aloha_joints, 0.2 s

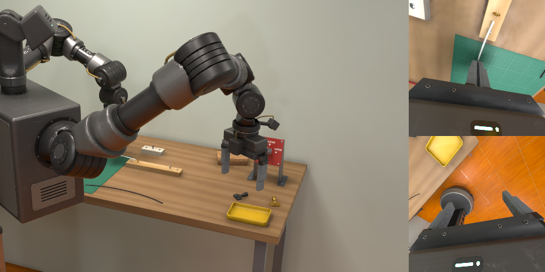R joints -24 137 21 114 -61 33 141, 438 -436 216, 0 0 -100, 0 -100 0, 110. L joints 109 27 -121 110 -64 9 -69, 497 213 40, 0 0 -100, -86 -51 0, 3. Torso joints 636. Base. Camera -546 -1274 860, 65 65 -38, 72 -69 5
[1.906, 0.468, -2.110, 1.915, -1.119, 0.160, -1.207, 0.02, -0.412, 2.383, 0.360, 1.991, -1.059, 0.576, 2.467, 1.00, 0.636, 0.000, 0.000, 0.000]

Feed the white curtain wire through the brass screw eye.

[1.905, 0.465, -2.109, 1.914, -1.119, 0.160, -1.205, 0.00, -0.412, 2.383, 0.360, 1.991, -1.059, 0.576, 2.467, 1.00, 0.636, 0.000, 0.000, -0.001]
